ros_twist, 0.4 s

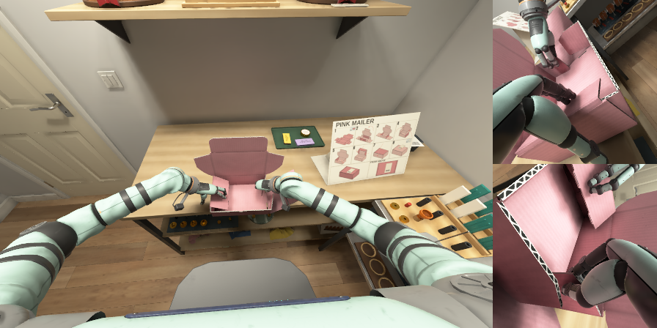R 457 -103 49, 44 -14 -89, 30 95 0, 0, tips 12 34 103, 17 43 105, 4 43 104. L 405 110 63, 2 -6 -100, -21 98 -6, 81, tips 13 8 104, 17 -86 105, 4 -86 106. Base. Head -4 49. Camera 74 -5 677, 64 -4 -77, -6 -100 0

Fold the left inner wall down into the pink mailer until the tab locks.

right_twist: {linear: {x: -0.004, y: -0.021, z: 0.001}, angular: {x: -0.14, y: -0.21, z: 0.24}}
right_gripper: {position: 0.000}
right_thumb: {thumb_x: 0.000, thumb_y: 0.000, thumb_z: 0.000}
right_index: {index_x: 0.000, index_y: 0.000, index_z: 0.000}
right_middle: {middle_x: 0.000, middle_y: 0.000, middle_z: 0.000}
left_twist: {linear: {x: 0.026, y: -0.011, z: -0.003}, angular: {x: -0.05, y: -0.18, z: -0.32}}
left_gripper: {position: 0.070}
left_thumb: {thumb_x: 0.000, thumb_y: -0.019, thumb_z: 0.004}
left_index: {index_x: 0.000, index_y: 0.014, index_z: 0.004}
left_middle: {middle_x: 0.002, middle_y: 0.005, middle_z: 0.000}
cmd_vel: {linear: {x: 0.000, y: 0.000}, angular: {z: 0.000}}
head: {pan: 0.00, tilt: 0.00}
